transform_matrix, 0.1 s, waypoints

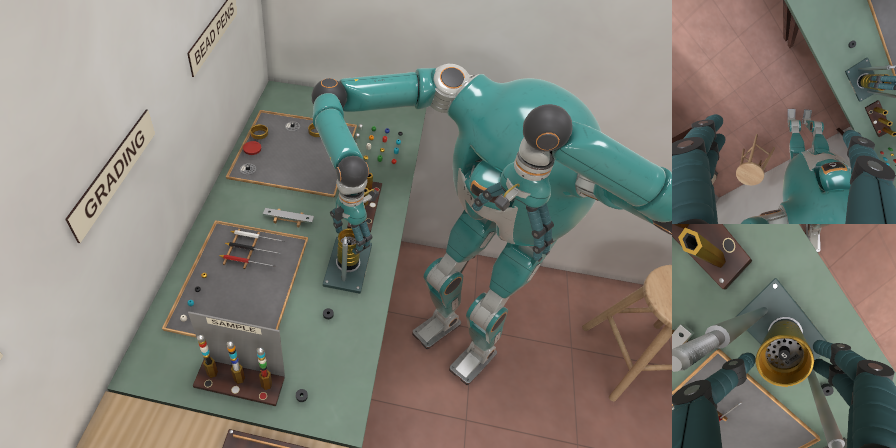R 488 -152 116, 0 0 -100, 2 100 0, 63, tips 0 -40 145, 12 40 147, -12 39 147. L 431 218 444, 0 0 -100, 0 -100 0, 126, tips 0 75 145, 12 -74 147, -12 -74 147. Base. Camera 1127 515 1222, -44 -49 -75, -76 65 2
right matrix: -1.000 0.021 0.004 0.488 0.021 1.000 0.001 -0.152 -0.004 0.001 -1.000 0.116; gripper: 0.063; thumb: 0.000 -0.040 0.145; index: 0.012 0.040 0.147; middle: -0.012 0.039 0.147
left matrix: 1.000 0.001 -0.001 0.431 0.001 -1.000 -0.003 0.218 -0.001 0.003 -1.000 0.444; gripper: 0.126; thumb: 0.000 0.075 0.145; index: 0.012 -0.074 0.147; middle: -0.012 -0.074 0.147
base: 0.000 0.000 0.000

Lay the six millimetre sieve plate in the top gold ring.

right matrix: -1.000 0.024 0.002 0.488 0.024 1.000 0.004 -0.152 -0.002 0.004 -1.000 0.131; gripper: 0.064; thumb: 0.000 -0.041 0.145; index: 0.012 0.039 0.147; middle: -0.012 0.040 0.147
left matrix: 1.000 0.001 0.000 0.431 0.001 -1.000 0.000 0.218 0.000 0.000 -1.000 0.444
base: 0.000 0.000 0.001
